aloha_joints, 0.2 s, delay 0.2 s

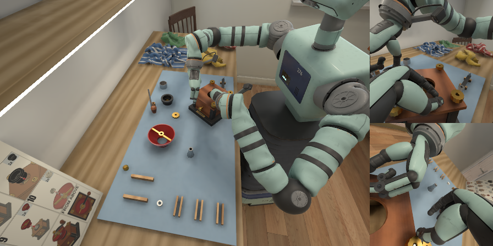R joints 85 40 -49 98 112 -85 18, 505 13 115, 0 0 -100, 22 98 0, 17, tips 13 19 104, 13 60 105, 5 37 62. L joints 55 49 -33 123 112 -71 60, 389 11 110, -52 -53 -68, -71 71 -1, 0, tips 16 -31 103, 15 -46 103, 5 -37 61. Torso joints 181. Camera 598 555 594, -6 -65 -76, -100 9 0
[0.967, 0.854, -0.571, 2.140, 1.956, -1.235, 1.043, 0.00, 0.016, -0.031, 0.103, 0.015, -0.046, 0.103, 0.005, -0.037, 0.061, 1.476, 0.706, -0.862, 1.702, 1.953, -1.490, 0.316, 0.21, 0.013, 0.019, 0.104, 0.013, 0.060, 0.105, 0.005, 0.037, 0.062, 0.181]

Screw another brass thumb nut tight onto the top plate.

[0.958, 0.850, -0.584, 2.141, 1.940, -1.240, 1.041, 0.04, 0.013, -0.028, 0.104, 0.013, -0.051, 0.105, 0.005, -0.037, 0.061, 1.456, 0.745, -0.842, 1.694, 1.986, -1.500, 0.267, 0.23, 0.013, 0.017, 0.105, 0.013, 0.060, 0.105, 0.005, 0.036, 0.062, 0.180]
